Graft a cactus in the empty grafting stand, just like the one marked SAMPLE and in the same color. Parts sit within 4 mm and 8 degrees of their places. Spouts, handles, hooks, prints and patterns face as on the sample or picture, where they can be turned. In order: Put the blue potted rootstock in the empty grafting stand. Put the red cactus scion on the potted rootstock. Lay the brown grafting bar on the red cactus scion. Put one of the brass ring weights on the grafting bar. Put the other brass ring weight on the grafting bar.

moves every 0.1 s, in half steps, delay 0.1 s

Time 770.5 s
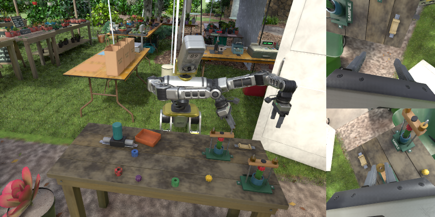C529 R603656487552582478461500408023e507624522 L661650492500600500513499599081e663611562

R502514501
R500518500502498501500
R500524500
R500528500500500500500
R500528500
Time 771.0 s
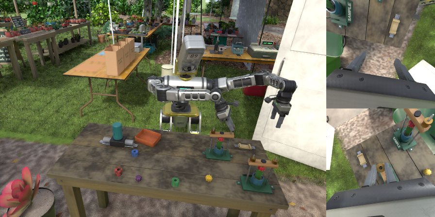C529 R603661487552583479462500408023e507626522 L661650492500600500513499599081e663611562

R500522500
R500516500
R500510500
hold
hold
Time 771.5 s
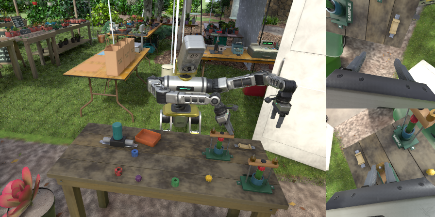C529 R603665487552583478462500408023e507628521 L661650492500600500513499599081e663611562

hold
R500500500500500500540
R500500500500500500540
R500500500500500500540
R498500499500500500521
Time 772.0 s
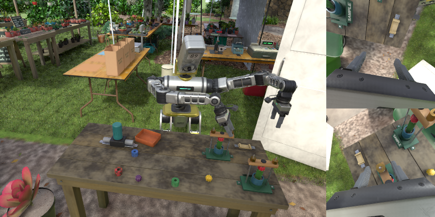C529 R603665487552583478462500408063e507628521 L661650492500600500513499599081e663611562

hold
R500500500
R499492502
R495480502
R488464504
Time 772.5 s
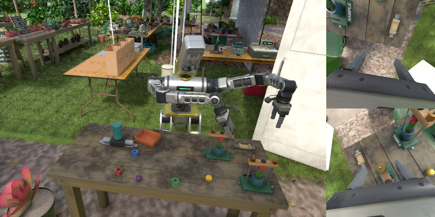C529 R602662487552583478462500408080e506627521 L661650492500600500513499599081e663611562

R485448507
R485440520
R486444535
R488456555
R491470575
